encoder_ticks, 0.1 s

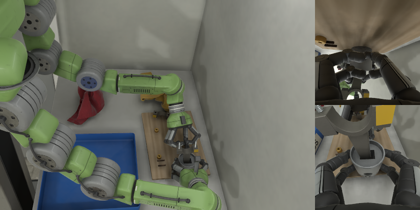R joints 18 24 14 56 106 -131 44, 579 -141 53, 6 85 -52, 100 -7 0, 60, tips 19 -38 146, 18 38 146, -18 35 145, -18 -35 145. L joints -11 3 53 38 72 -92 -134, 587 -71 45, 15 -72 -68, 98 20 0, 0, tips 1 -1 146, 18 -11 108, -18 -11 108, -18 11 109. Torso joints 678. Base. Camera 275 -760 1011, 18 69 -71, 98 -15 10
2254,2319,2206,2690,3259,559,2548,60,19,-38,146,18,38,146,-18,35,145,-18,-35,145,1928,2083,2647,2485,2863,1006,518,0,1,-1,146,18,-11,108,-18,-11,108,-18,11,109,678,0,0,2048

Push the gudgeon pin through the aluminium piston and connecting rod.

2242,2316,2203,2693,3254,575,2542,45,19,-9,139,18,-2,132,-18,-5,131,-18,5,132,1914,2089,2640,2481,2865,1017,516,0,-3,-3,145,18,-12,109,-18,-11,108,-18,11,109,678,0,0,2048
